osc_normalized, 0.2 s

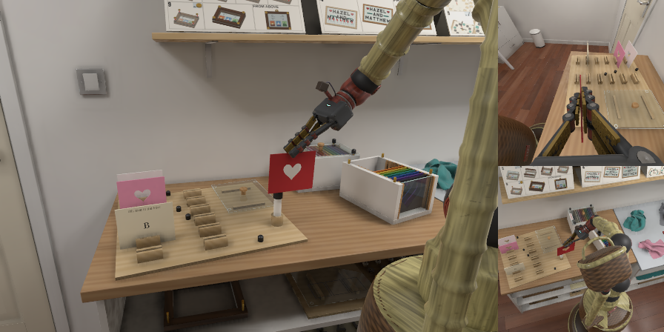R 485 62 238, 10 77 -64, 99 -12 1, 2. Base. Camera -204 584 487, 83 -46 -32, -48 -87 0

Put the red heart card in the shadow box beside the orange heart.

[-0.009, -0.280, 0.061, 0.000, 0.000, 0.000, 1.00, 0.000, 0.000, 0.000]
